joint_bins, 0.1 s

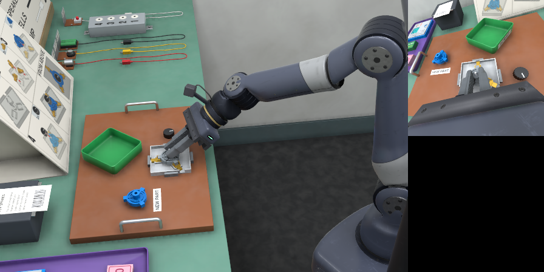R joints -27 21 96 64 34 95, 476 344 56, 32 74 -60, 92 -40 0, 15. Torso joints 282. Base. Camera -373 848 934, 62 -44 -65, -61 -79 -5

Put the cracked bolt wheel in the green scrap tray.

128 126 126 124 130 133 20 128 128 128 128
